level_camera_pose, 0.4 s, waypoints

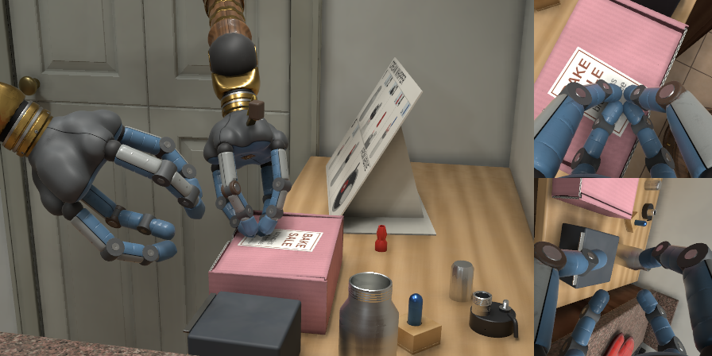R -109 301 800, 80 58 12, 51 -57 -64, 60, tips 0 -40 179, 40 0 179, 0 40 179, -40 0 179. L -17 397 1022, 14 82 -56, -55 -41 -73, 8, tips 0 15 179, 16 0 179, 1 -12 177, -12 1 178. Base. Camera 494, 0 30 95, 100 0 0
R473575450580558512551443436060t500500500i500500500m500500500r500500500 L496599505514582444445459427008t500500500i500500500m500500500r500500500 B500500500

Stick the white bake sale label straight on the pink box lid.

R473575450580558512551443436061r501500501 L497592509514582445445460427042t500512500i511500499m494471505r473494504
